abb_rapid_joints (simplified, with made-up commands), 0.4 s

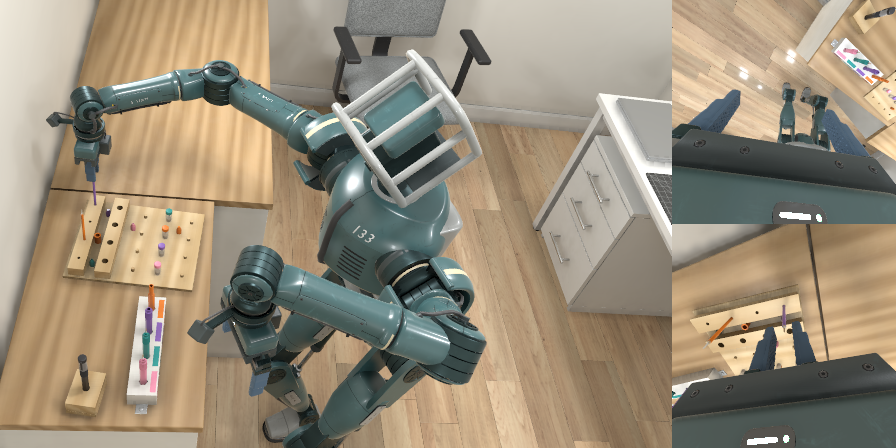R joints 90 62 -95 64 -88 86 -153, 513 -503 149, 0 0 -100, -42 -91 0, 22. L joints 148 39 -125 84 -49 101 -144, 440 254 450, 0 0 -100, 0 -100 0, 110. Torso joints 404. Base. Camera 735 791 1428, -41 -55 -72, -89 42 19
T_ROB_R: MoveAbsJ [90.0,61.8,-94.6,63.9,-88.1,86.1,-153.1], v10, fine, tool0;
T_ROB_R: g_MoveTo 22.3;
T_ROB_L: MoveAbsJ [147.7,39.0,-124.8,84.1,-49.2,101.5,-144.3], v10, fine, tool0;
T_ROB_L: g_MoveTo 110.0;
Set_torso [404.4];
Set_base [0.0,0.0,0.0];

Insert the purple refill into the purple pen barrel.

T_ROB_R: MoveAbsJ [87.8,61.6,-94.8,63.7,-88.0,83.8,-153.1], v50, fine, tool0;
Set_base [-0.2,-0.2,0.0];
